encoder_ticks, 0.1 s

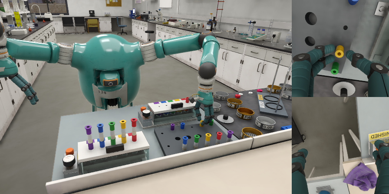R joints 117 76 -66 82 101 -107 -55, 553 -316 237, 1 0 -100, 0 100 0, 126, tips 0 -75 146, 12 74 147, -12 74 147. L joints 118 99 -103 106 -81 70 -137, 476 423 52, 4 2 -100, -97 -25 -5, 21, tips 0 19 145, 12 -19 146, -12 -18 146. Torso joints 389. Camera 1217 45 527, -90 14 -41, 15 99 1
3380,2916,1301,2985,3203,828,1428,126,0,-75,146,12,74,147,-12,74,147,3386,3175,874,3248,1132,2849,487,21,0,19,145,12,-19,146,-12,-18,146,389

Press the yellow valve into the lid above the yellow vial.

3380,2916,1301,2985,3203,827,1428,126,0,-75,146,12,74,147,-12,74,147,3381,3174,874,3245,1137,2843,481,21,0,19,145,12,-19,146,-12,-18,146,389
